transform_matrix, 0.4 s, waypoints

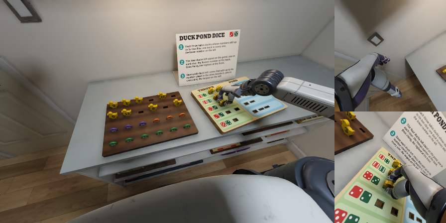R 452 -414 847, 0 0 -100, 99 14 0, 8, tips 15 33 124, 23 57 125, 7 55 126, -10 43 55, -22 42 51. L 607 381 1218, 0 0 -100, -100 0 0, 96, tips 15 12 123, 21 -106 124, 4 -106 125, -13 -107 122, -28 -104 102. Base. Head -15 51. Camera 123 -19 1286, 61 -16 -78, -25 -97 0
right matrix: -0.141 0.990 -0.001 0.452 0.990 0.141 -0.001 -0.414 -0.001 -0.001 -1.000 0.847; gripper: 0.008; thumb: 0.015 0.033 0.124; index: 0.023 0.057 0.125; middle: 0.007 0.055 0.126; ring: -0.010 0.043 0.055; little: -0.022 0.042 0.051
left matrix: 0.000 -1.000 0.000 0.607 -1.000 0.000 -0.001 0.381 0.001 0.000 -1.000 1.218; gripper: 0.096; thumb: 0.015 0.012 0.123; index: 0.021 -0.106 0.124; middle: 0.004 -0.106 0.125; ring: -0.013 -0.107 0.122; little: -0.028 -0.104 0.102
base: 0.000 0.000 0.000
head: -0.255 0.893

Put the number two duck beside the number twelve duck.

right matrix: -0.141 0.990 -0.002 0.452 0.990 0.141 -0.001 -0.415 -0.001 -0.002 -1.000 0.858; gripper: 0.021; thumb: 0.015 0.023 0.124; index: 0.023 0.067 0.125; middle: 0.007 0.067 0.126; ring: -0.010 0.043 0.056; little: -0.021 0.042 0.051
left matrix: 0.000 -1.000 0.000 0.607 -1.000 0.000 0.000 0.380 0.000 0.000 -1.000 1.218
